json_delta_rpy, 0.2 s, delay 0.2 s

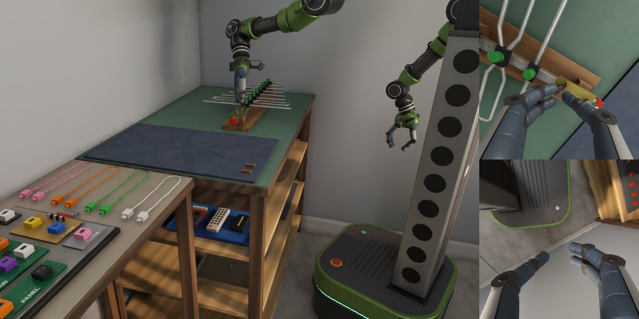R 103 -221 673, 12 0 -99, 99 0 12, 30, tips 0 -24 146, 12 23 147, -12 23 147. L 543 271 896, 1 0 -100, -74 67 -1, 7, tips 0 12 145, 12 -12 147, -12 -11 146. Base. Camera -303 1271 1260, 59 -69 -42, -76 -65 0

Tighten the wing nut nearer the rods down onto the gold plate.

{"left": {"position": {"x": 0.1, "y": 0.2, "z": 0.2}, "rotation": {"roll": 0.5, "pitch": 0.1, "yaw": 23.6}, "grip": 0.06}}
